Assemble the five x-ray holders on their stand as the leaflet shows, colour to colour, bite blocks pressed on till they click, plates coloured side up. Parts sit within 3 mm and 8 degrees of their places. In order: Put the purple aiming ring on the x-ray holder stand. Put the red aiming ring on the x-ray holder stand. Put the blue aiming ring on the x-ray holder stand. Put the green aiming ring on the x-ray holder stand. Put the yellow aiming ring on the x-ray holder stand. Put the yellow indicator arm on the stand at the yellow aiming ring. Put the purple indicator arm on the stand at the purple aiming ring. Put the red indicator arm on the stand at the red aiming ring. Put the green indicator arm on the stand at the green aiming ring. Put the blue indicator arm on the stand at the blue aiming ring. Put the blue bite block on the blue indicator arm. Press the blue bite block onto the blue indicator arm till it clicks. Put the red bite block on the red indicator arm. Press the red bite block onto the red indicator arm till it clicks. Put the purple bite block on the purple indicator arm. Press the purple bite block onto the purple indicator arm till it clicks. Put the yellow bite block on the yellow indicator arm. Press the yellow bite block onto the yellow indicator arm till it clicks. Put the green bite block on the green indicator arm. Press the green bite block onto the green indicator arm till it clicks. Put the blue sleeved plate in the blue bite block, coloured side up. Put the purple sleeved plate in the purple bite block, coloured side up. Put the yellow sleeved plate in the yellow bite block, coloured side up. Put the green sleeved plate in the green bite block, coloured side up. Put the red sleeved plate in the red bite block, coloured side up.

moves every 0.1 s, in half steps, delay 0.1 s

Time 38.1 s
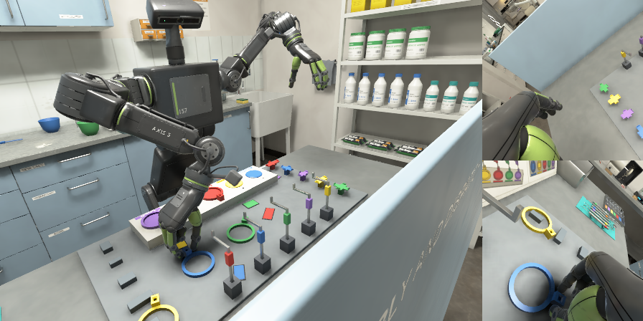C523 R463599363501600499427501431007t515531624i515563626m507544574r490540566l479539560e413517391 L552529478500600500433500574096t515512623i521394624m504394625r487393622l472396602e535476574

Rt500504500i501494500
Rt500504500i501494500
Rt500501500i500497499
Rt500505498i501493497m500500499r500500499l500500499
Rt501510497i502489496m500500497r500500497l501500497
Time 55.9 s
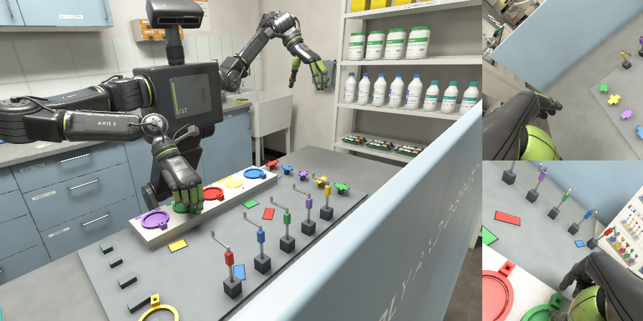C523 R463591393502600499566498425017t515525624i515569625m507544572r490539565l479539559e371528395 L552529478500600500433500574096t515512623i521394624m504394625r487393622l472396602e535476574

R497484500498498501500t500504499i500497499
R496466495498494501500t500501500i500499500
R495464474498482504500t500502500i500497500
R490474447495468506500t501506499i501493499m500500498r500500498l500500498
R488482426492458506500t500500501i500499500m500500499r500500499l500500499
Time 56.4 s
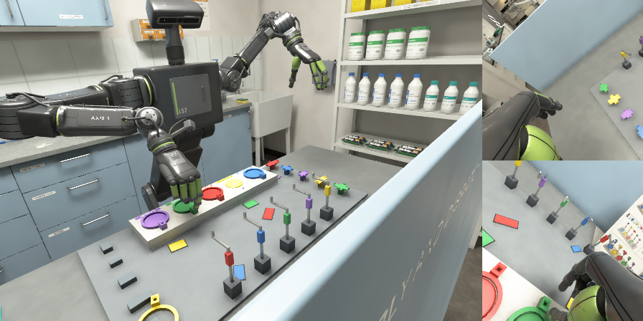C523 R462585387499600497576498435010t515529624i515565625m506543574r490540565l479539559e367526397 L552529478500600500433500574096t515512623i521394624m504394625r487393622l472396602e535476574

R486490417492450506500t500498500m500500501r500500501l500500501
R484496414489448506500l500500501
R484500414488448504500e498492501 Le500500500
R484504414488448504500
R485504415487448503500
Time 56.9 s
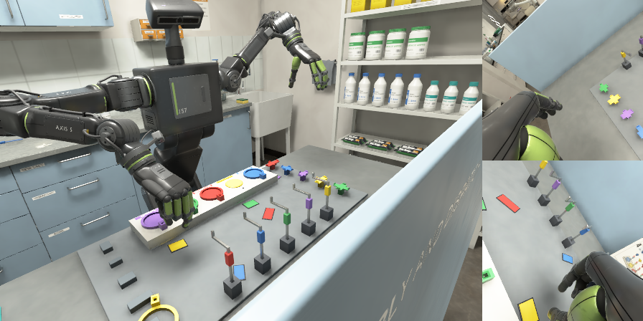C523 R458584363498599488597499476013t515527624i515566625m506543574r490540566l479539559e365524398 L552529478500600500433500574096t515512623i521394624m504394625r487393622l472396602e535476574

R485508415487446503500
R484510417487446503500
R484510421487450500500
R488510429489456499500
R490510445489464499500
